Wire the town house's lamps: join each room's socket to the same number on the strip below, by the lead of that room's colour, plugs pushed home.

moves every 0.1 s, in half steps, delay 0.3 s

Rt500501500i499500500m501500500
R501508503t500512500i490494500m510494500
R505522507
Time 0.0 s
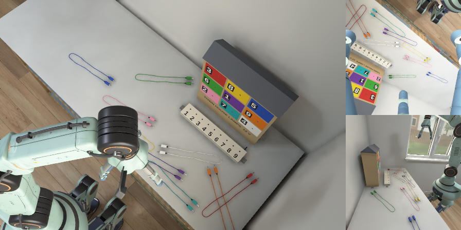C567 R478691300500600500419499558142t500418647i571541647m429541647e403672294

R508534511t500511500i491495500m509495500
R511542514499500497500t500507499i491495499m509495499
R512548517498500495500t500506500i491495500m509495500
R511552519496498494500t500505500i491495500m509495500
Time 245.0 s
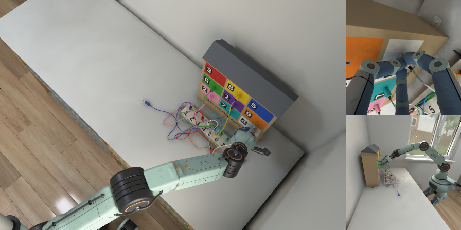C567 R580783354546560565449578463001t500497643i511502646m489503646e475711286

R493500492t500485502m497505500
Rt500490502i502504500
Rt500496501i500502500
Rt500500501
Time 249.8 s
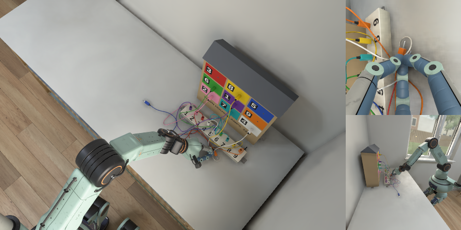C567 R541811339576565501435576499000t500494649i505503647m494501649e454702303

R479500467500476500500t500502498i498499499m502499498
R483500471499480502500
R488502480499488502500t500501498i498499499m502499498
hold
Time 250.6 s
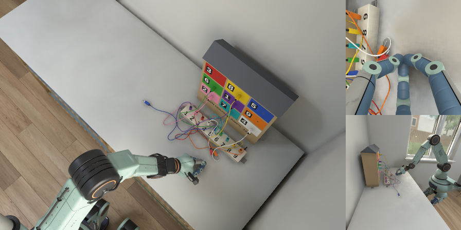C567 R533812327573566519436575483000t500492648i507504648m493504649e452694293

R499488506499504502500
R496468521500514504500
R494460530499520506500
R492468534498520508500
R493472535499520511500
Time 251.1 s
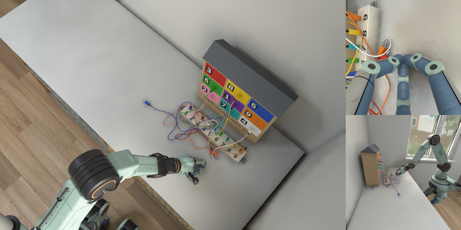C567 R534811328572566518436575484000t500493648i506504648m493504648e451694293

R492468534499522511500
R492474525498518508500
R495490511
hold
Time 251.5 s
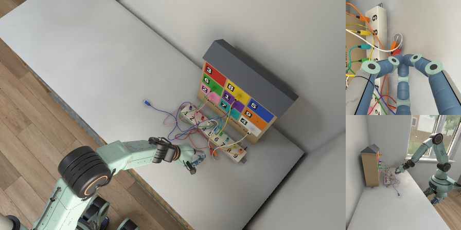C567 R532804335570571507430571493000t500493648i506504647m493504648e446691295

Ri494497496
hold
Rt500504498i495498498m506497497
Rt500513496i498501501m502499501
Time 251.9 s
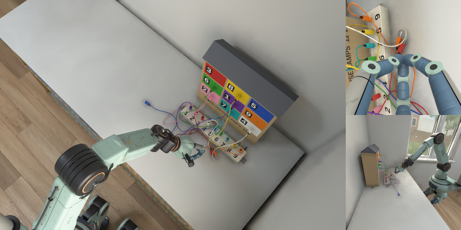C567 R531800338568573501427568498000t500493648i506504647m493504648e445691296

Rt500528490i502505504m492505506
Rt500536484i507509507m491504506
Rt500533483i505505505m489504506
Rt500520488i502501502m497499502
Rt500507495i498499500m500499501
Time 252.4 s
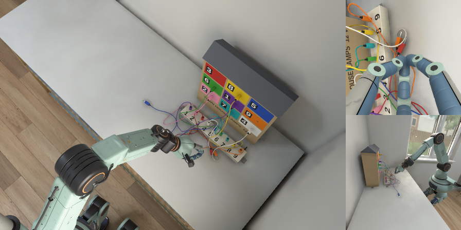C567 R531801338568573501427568498004t500503647i508511651m489509652e445691296

Rt500501500i497498499m503498499
Rt500492505i496495492m510494490
Rt500484510i499495476m505498476
Rt500478511i503497461m498502460
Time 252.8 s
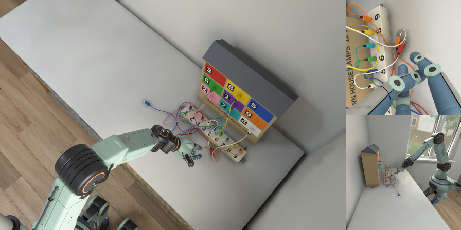C567 R531801338568573501427568498029t500530631i512513654m483509656e445691296

Rt500481509i509502462m492506465
Ri504503474
Rt500488507i501503485m500503486
Rt500491504i503502496m498501494
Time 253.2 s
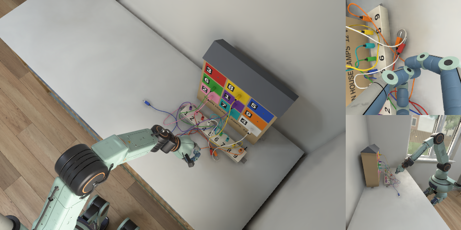C567 R531801338568573501427568498015t500521636i512506629m488505629e445691296

Rt500494502
R520512510500496500500
R554534525501486498500
R573544533502482496500
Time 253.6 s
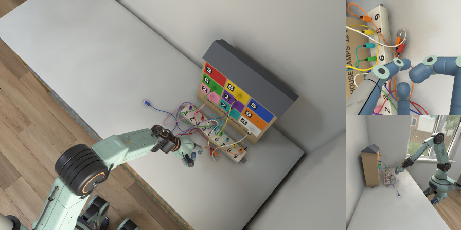C567 R531801338568573501427568498010t500503646i515509608m485509609e445691296

R564536528502486496500
R545524521499490497500
R525518513
R512516506
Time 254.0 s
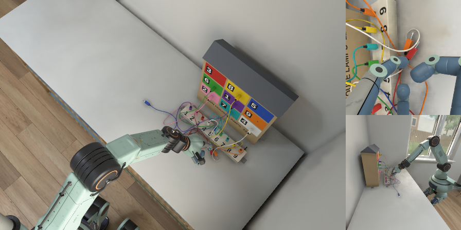C567 R542808343569572508428569492009t500500646i517510608m484509608e452698299

R505516503
R500514500
R500506500
hold
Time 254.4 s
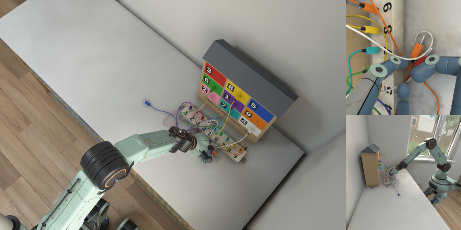C567 R547812346569572510429570489009t500500646i517510608m484509608e457703302

hold
R495498502
R489496504
R487498500
